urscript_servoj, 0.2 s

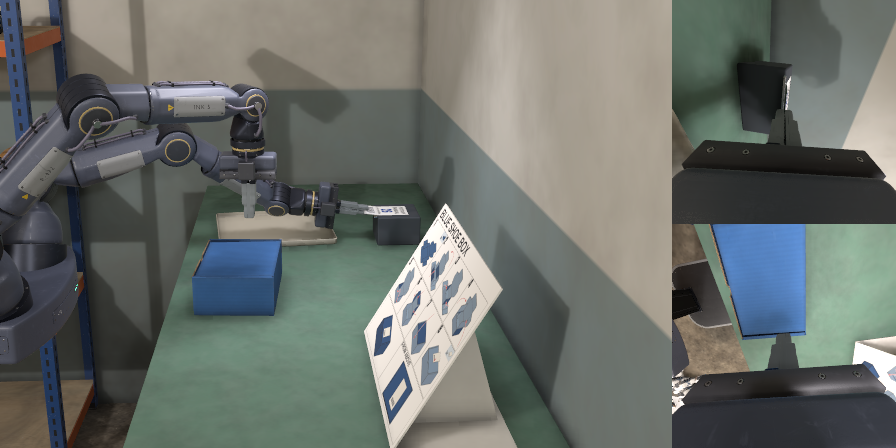R joints -19 47 9 56 -24 87 -57, 572 -52 1010, -1 0 -100, 100 -7 -1, 0. L joints 7 74 -33 47 -30 -33 127, 847 372 880, 99 0 -14, 14 0 99, 0. Torso joints 461. Base. Camera 641 -1708 1517, 6 95 -31, 100 -6 0
servoj([-0.3294, 0.8283, 0.1552, 0.9754, -0.4273, 1.5105, -0.9936]) # right
rq_move(255) # right
servoj([0.1186, 1.2939, -0.5805, 0.8222, -0.5267, -0.5839, 2.2124]) # left
rq_move(254) # left
set_torso([0.461])
set_base([0.000, 0.000, 0.0000])

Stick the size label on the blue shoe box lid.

servoj([-0.3299, 0.8261, 0.1553, 0.9784, -0.4274, 1.5095, -0.9926]) # right
rq_move(254) # right
servoj([0.0676, 1.1729, -0.5889, 1.0385, -0.5083, -0.6611, 2.1548]) # left
rq_move(255) # left
set_base([0.000, 0.000, 0.0005])
